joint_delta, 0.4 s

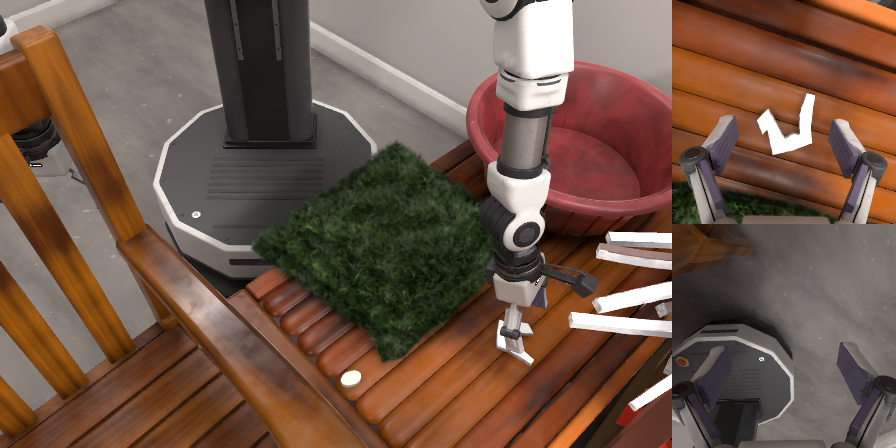R joints 123 0 121 -2 -2 2, 446 -248 176, 0 0 -100, 0 -100 0, 96. L joints 97 20 81 87 14 -53, 585 471 48, 20 29 -94, 83 -56 0, 85. Torso joints 438. Camera 1054 167 854, -64 0 -77, 0 100 0

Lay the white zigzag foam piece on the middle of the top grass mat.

R500501500499500501500 L494497493516495487500
